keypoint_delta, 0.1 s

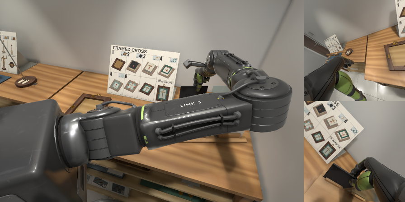R 220 447 627, 0 100 0, 2 0 100, 2, tips 15 36 125, 24 53 126, 7 53 126, -10 40 66, -21 39 60. L -600 316 484, 0 100 0, 31 0 -95, 96, tips 15 12 123, 21 -106 124, 4 -106 125, -13 -107 122, -28 -104 102. Base. Camera 630, 0 65 76, 100 0 0

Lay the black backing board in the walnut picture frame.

R500500500500501505500501496t501513496i498494498m499498497r500500498l500500498 L500500500 B500500500
